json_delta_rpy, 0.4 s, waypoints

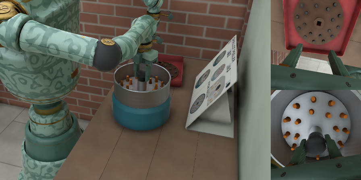R 409 78 189, 0 0 -100, 93 -37 0, 43. L 367 450 175, -1 -1 -100, 1 -100 1, 63. Base. Camera 640 -906 803, -21 80 -56, 96 26 2

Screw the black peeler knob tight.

{"right": {"position": {"x": 0.4, "y": 0.3, "z": 0.8}, "rotation": {"roll": -0.1, "pitch": 0.0, "yaw": 12.7}, "grip": 0.49}, "left": {"position": {"x": 0.2, "y": -0.3, "z": -0.1}, "rotation": {"roll": -0.1, "pitch": 0.2, "yaw": 0.4}}, "base": {"forward": 0.1, "left": 0.3, "turn_left": 0.0}}
